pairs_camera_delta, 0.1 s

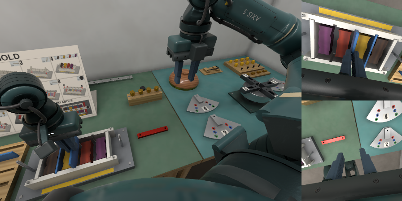R 102 -69 399, 1 72 69, 96 -21 20, 36. L -233 136 384, 0 72 69, -96 20 -21, 5. Base. Camera 465, 0 -72 -69

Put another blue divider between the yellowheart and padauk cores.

R: position x=+0 y=+0 z=+0 | L: position x=+0 y=+13 z=+13 grip=-5 | base forward=+0 left=+0 turn_left=+0.0
